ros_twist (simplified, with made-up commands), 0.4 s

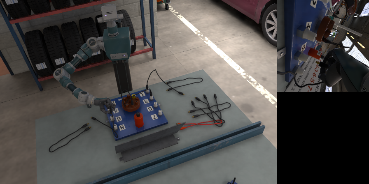R 602 -40 98, 81 51 -29, -53 85 2, 2, tips 18 37 106, 19 61 107, 6 45 63, -10 43 56, -22 41 51. Base. Camera 1705 209 1283, -73 -3 -68, 4 100 -9

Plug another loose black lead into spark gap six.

twist: {linear: {x: 0.008, y: -0.003, z: -0.056}, angular: {x: 0.06, y: -0.05, z: 0.01}}
gripper: {position: 0.000}
thumb: {thumb_x: 0.000, thumb_y: 0.000, thumb_z: 0.000}
index: {index_x: 0.000, index_y: 0.000, index_z: 0.000}
middle: {middle_x: 0.000, middle_y: 0.000, middle_z: 0.000}
ring: {ring_x: 0.000, ring_y: 0.000, ring_z: 0.000}
little: {little_x: 0.000, little_y: 0.000, little_z: 0.000}
cmd_vel: {linear: {x: 0.000, y: 0.000}, angular: {z: 0.000}}
